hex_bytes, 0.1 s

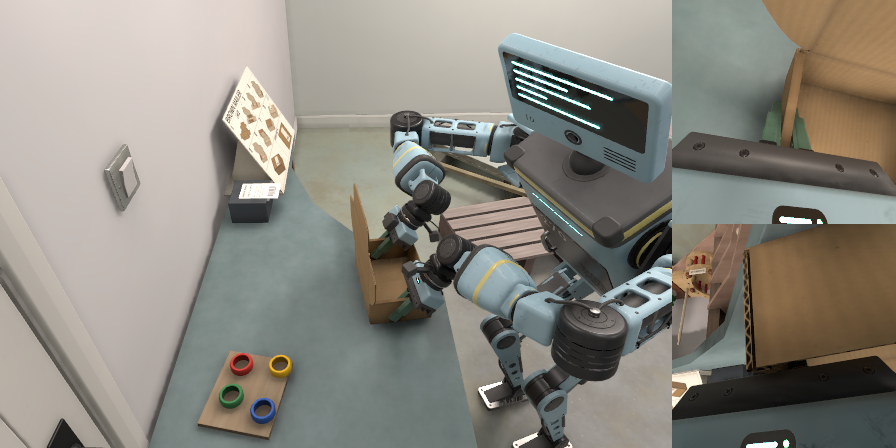R 86 835 918, -64 76 -9, 13 0 -99, 9. L 115 837 710, -61 79 -9, -13 1 99, 9. Base. Camera 864, -1 63 78, 100 2 0

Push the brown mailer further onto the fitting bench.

7BD80C7A480380980EEE08178007EA807800800EF0800800800
